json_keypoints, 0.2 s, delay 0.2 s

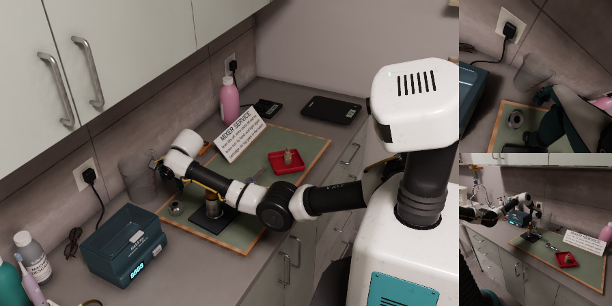R 690 -301 131, 0 -1 -100, 89 -45 1, 64, tips 15 8 124, 24 86 126, 6 86 125, -10 40 66, -22 39 60. Base. Camera -8 564 1022, 40 -71 -59, -89 -45 -7
{"arm": {"points": [689.1, -299.6, 251.4, 652.2, -281.7, 131.1, 726.9, -319.5, 131.7], "thumb": [14.5, 7.6, 124.0], "index": [23.9, 86.4, 125.5], "middle": [6.1, 86.2, 125.4], "ring": [-9.9, 40.1, 66.0], "little": [-21.5, 38.7, 59.9]}, "base": [0.0, 0.0, 0.000]}

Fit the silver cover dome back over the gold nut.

{"arm": {"points": [694.0, -298.3, 202.9, 657.2, -282.2, 82.3, 734.2, -315.6, 83.5], "thumb": [14.6, 7.5, 124.0], "index": [23.8, 86.6, 125.5], "middle": [5.9, 86.4, 125.4], "ring": [-9.9, 40.2, 65.6], "little": [-21.3, 38.6, 59.9]}, "base": [-0.1, 0.0, 0.000]}
